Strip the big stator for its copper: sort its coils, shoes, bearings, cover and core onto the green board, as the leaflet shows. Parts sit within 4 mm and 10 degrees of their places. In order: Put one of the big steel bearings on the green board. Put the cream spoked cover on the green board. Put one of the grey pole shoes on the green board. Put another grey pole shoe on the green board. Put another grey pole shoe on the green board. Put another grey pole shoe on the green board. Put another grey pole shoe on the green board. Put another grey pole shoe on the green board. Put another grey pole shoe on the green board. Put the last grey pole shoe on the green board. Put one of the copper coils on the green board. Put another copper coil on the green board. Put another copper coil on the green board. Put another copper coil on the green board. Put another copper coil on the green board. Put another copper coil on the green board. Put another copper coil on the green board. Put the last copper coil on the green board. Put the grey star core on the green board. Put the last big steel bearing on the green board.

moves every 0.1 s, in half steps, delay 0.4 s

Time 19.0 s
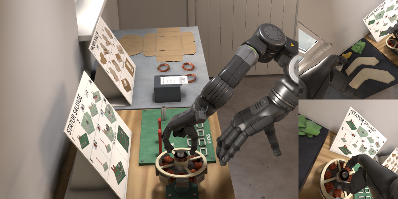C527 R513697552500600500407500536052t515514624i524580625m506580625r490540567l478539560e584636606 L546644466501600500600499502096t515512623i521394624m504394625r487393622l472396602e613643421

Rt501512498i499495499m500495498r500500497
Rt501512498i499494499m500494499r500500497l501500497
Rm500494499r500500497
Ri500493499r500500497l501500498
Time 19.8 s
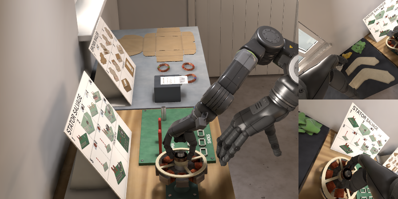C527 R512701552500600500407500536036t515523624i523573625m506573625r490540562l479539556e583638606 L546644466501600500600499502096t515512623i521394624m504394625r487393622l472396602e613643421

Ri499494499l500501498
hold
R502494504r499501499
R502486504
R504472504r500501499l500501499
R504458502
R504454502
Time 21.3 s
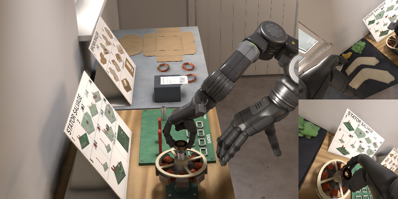C527 R513691554500600500407500537035t515523624i524573625m506573625r490543556l478542551e585634608 L546644466501600500600499502096t515512623i521394624m504394625r487393622l472396602e613643421

R523524614500512500500
R525526614500512498500
R525524614500512498500e542514574
R525524612500512500500
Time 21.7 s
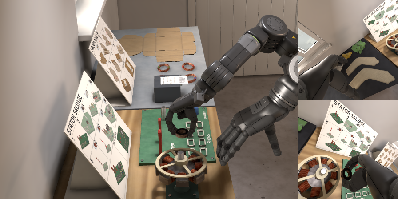C527 R515692573500600500410500543035t515523624i524573625m506573625r490543556l478542551e590634623 L546644466501600500600499502096t515512623i521394624m504394625r487393622l472396602e613643421

R525524612502512500500
R525524612502512500500
R525524612500512500500
R525524612500512500500e545546562
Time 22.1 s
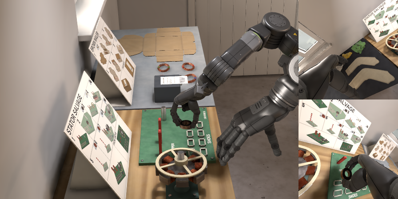C527 R519697594501600500413501550035t515523624i524573625m506573625r490543556l478542551e597637638 L546644466501600500600499502096t515512623i521394624m504394625r487393622l472396602e613643421

R525526614500514500500
R525526614500512500500
R525524612500512500500e548550548
R525524610502512500500
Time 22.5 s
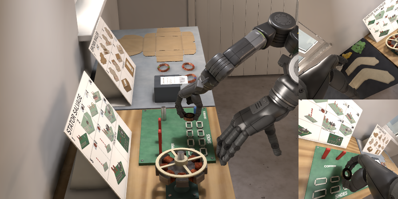C527 R524702616500600500418500557035t515523624i524573625m506573625r490543556l478542551e606642651 L546644466501600500600499502096t515512623i521394624m504394625r487393622l472396602e613643421

R523524610502514500500
R523526610500512500500
R520528604500512500500
R515528587500510500500
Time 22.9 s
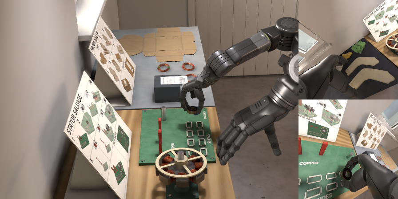C527 R528707638500600500423500563035t515523624i524573625m506573625r490543556l478542551e616651663 L546644466501600500600499502096t515512623i521394624m504394625r487393622l472396602e613643421

R509522563502508500500
R503512536
R503504514
hold
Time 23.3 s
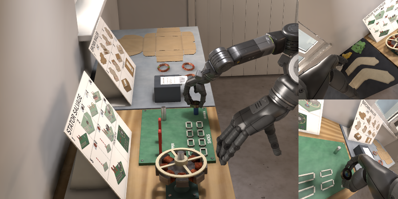C527 R532713659501600500428501569035t515523624i524573625m506573625r490543556l478542551e625658669 L546644466501600500600499502096t515512623i521394624m504394625r487393622l472396602e613643421

R502496498
hold
hold
R502502496t499512497
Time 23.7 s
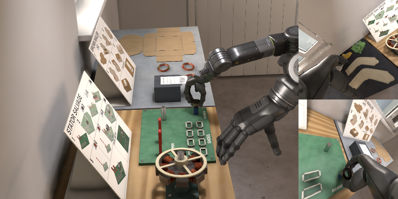C527 R533717668501600500430500572035t515523624i524573625m506573625r490543556l478542551e627661670 L546644466501600500600499502096t515512623i521394624m504394625r487393622l472396602e613643421

R502510494498500500500
R502516494
R502518498
R502518498t502511498
R502520498
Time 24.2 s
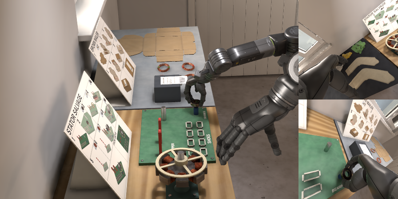C527 R533717668501600500431500572035t515523624i524573625m506573625r490543556l478542551e627661670 L546644466501600500600499502096t515512623i521394624m504394625r487393622l472396602e613643421

R502524498
R502530500
R502526500
R500516498
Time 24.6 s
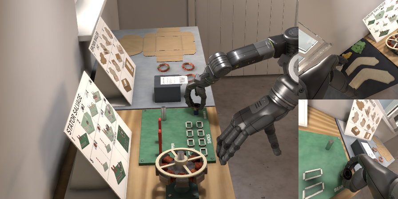C527 R533721667501600499430501572035t514523624i524573625m506573625r490543556l478542551e627662670 L546644466501600500600499502096t515512623i521394624m504394625r487393622l472396602e613643421

hold
R502498498
hold
hold
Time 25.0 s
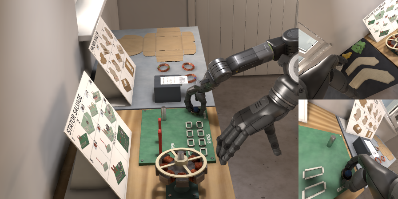C527 R533727668501600499431501572035t515523624i524573625m506573625r490543556l478542551e626663670 L546644466501600500600499502096t515512623i521394624m504394625r487393622l472396602e613643421

R502500500t500506499i499497500m500497499
Rt500501500i500499500m500499500
Rt500499500i500501500m500501500
Rt500499500i500502500m500502500
Rt500498500i500503500m500503500
Rt500498500i500504500m500503500
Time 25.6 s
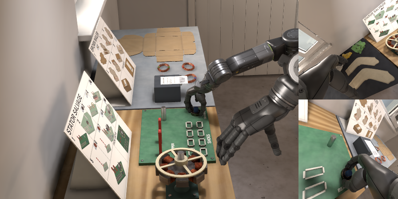C527 R533727667501600500430501572036t515522624i524573625m506573625r490543556l478542551e626663670 L546644466501600500600499502096t515512623i521394624m504394625r487393622l472396602e613643421

Rt500496500i500506500m500505500
Ri500506500m500505500
R502488500t501496499i500505500
R502474500t501499500m500503501
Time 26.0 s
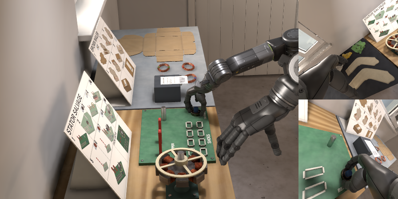C527 R533727667500600500430501572039t514520624i524574625m506574625r490543556l478542551e626663670 L546644466501600500600499502096t515512623i521394624m504394625r487393622l472396602e613643421

R500454498i500501500m500500501r500499502l500499501
R502442496t500499500i500499500r500498504l500498504
R499448484m500499500r500496505l501497504
R497464468500498500500t500498500r500498506l501498505
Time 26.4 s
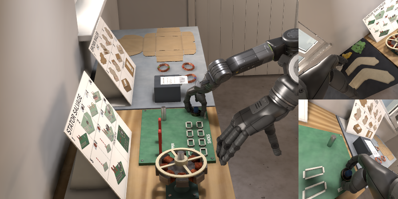C527 R533727667501600500430501572048t515516624i524579625m506579625r490543556l478542551e626663670 L546644466501600500600499502096t515512623i521394624m504394625r487393622l472396602e613643421

R491470439500494500500r500500504l501500503
R489462415500490500500r500501503l500500503
R486454397500490500500r500500502l500500503
R487450391500490500500r500500502l500500502
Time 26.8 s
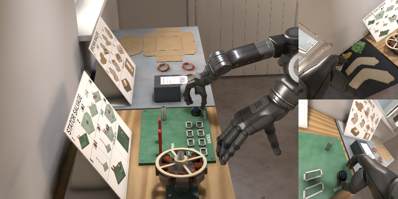C527 R533718667500600499431501572049t515515624i524580625m506579626r490541559l478540554e627662670 L546644466501600500600499502096t515512623i521394624m504394625r487393622l472396602e613643421

R485450388500488500500
R485450388500488500500r500500502
R483454388500488500500e447458456
R483458386500488500500
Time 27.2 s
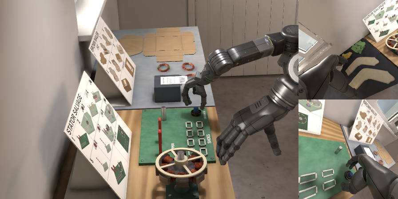C527 R531712653501600499427501568050t515514624i524579625m506579626r490541564l478539558e622658668 L546644466501600500600499502096t515512623i521394624m504394625r487393622l472396602e613643421

R481464386500488500500
R479470384500490500500
R475476384500490500500
R473480383500490500500
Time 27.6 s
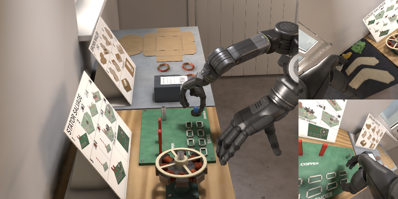C527 R528703631500600500422501563050t515514624i524579625m506579626r490540566l478539559e613652661 L546644466501600500600499502096t515512623i521394624m504394625r487393622l472396602e613643421

R475482384500488500500l500500501
R475480384500488502500e448480422
R475480386500488502500e453478416
R475480386498488502500
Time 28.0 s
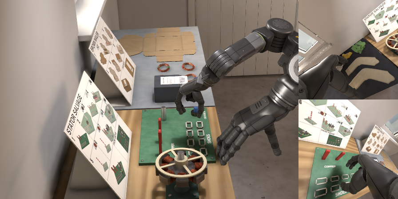C527 R523697609500600500418500557050t515514624i524579625m506579626r490540566l478539559e602646650 L546644466501600500600499502096t515512623i521394624m504394625r487393622l472396602e613643421

R475482384498488500500
R479488382500490500500
R483494386500490502500
R488500395500490502500
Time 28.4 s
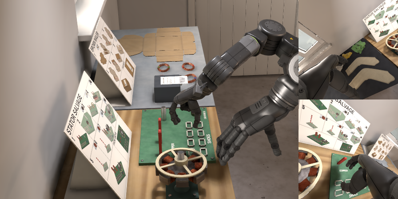C527 R518694587500600501414500551050t515514624i524579625m506579626r490540566l478539560e592642635 L546644466501600500600499502096t515512623i521394624m504394625r487393622l472396602e613642421

R492502421500492502500
R496502446500494500500
R500500474
hold
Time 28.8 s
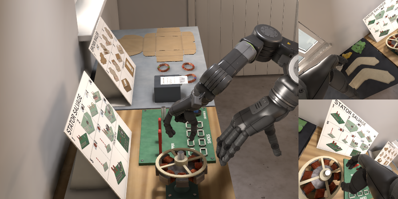C527 R513692564501600500410500544050t515514624i524579625m506579626r490540566l478539560e584641617 L546644466501600500600499502096t515512623i521394624m504394625r487393622l472396602e613643421

R502498502498500502500
hold
hold
R502504502
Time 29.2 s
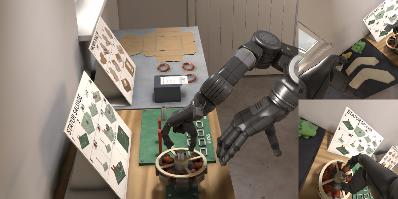C527 R512693552501600501408500540050t515514624i524579625m506579626r490540566l478539560e581642607 L546644466501600500600499502096t515512623i521394624m504394625r487393622l472396602e613642421

R502512502
R502528504
R504540504
R504544502
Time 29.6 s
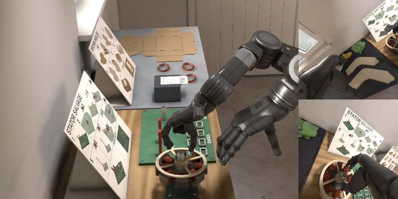C527 R512693552500600500408500540050t515514624i524579625m506579626r490540566l478539560e581642607 L546644466501600500600499502096t515512623i521394624m504394625r487393622l472396602e613642421

R502540502t500503501i500498501m500497500
R502528502t500508501i500492501m500491500
R502514502t500512500i500488500m500487499
R502504500t500511500i500488500m500492500
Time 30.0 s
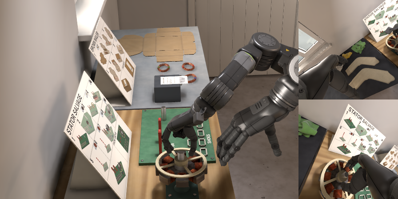C527 R512698552500600500408500540050t515514624i524579625m506579626r490540566l478539560e581644608 L546644466501600500600499502096t515512623i521394624m504394625r487393622l472396602e613643421

Rt500504499i500498499m500498499r500500499l501500499
Rt501510497i499498498m500497498r500500497l501500498
Rt501516496i499495498m500493497l501500497
R502498502t501516496i499493498r500500497
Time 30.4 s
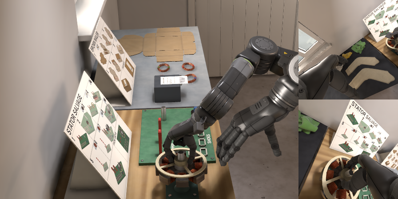C527 R512704552500600500408500540036t515521625i524572626m506572626r490540566l478539560e580647608 L546644466501600500600499502096t515512623i521394624m504394625r487393622l472396602e613643421

R502492502i499492499m500491498r500500497l500500497
R504484502t501516497i499492499
R504472502t500510498i499494499m500494498r499500497l500500498
R504460502r499500497l501501498
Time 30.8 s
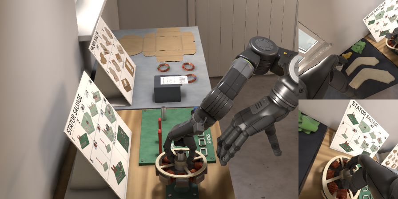C527 R512704552500600500408500540033t515523624i524571625m506571625r491540564l479539558e580647608 L546644466501600500600499502096t515512623i521394624m504394625r487393622l472396602e613643421

R502452502i499495499l501501498
R502448502r500501497l500501498
R502454502t501513497i499494499m499493498l500500498
R502464504t501515497i499493499r500501498l500501498
